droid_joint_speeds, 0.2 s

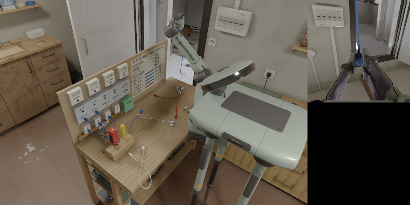R joints 66 117 -42 77 15 -100 40, 659 -399 1482, 34 -94 0, 94 34 0, 13. Torso joints 594. Base. Camera -125 860 1919, 49 -62 -62, -78 -63 1

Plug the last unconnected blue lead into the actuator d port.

[-0.05, -0.05, 0.03, 0.17, 0.03, -0.08, 0.02, 1.00, 0.000, 0.000, 0.000, 0.00]
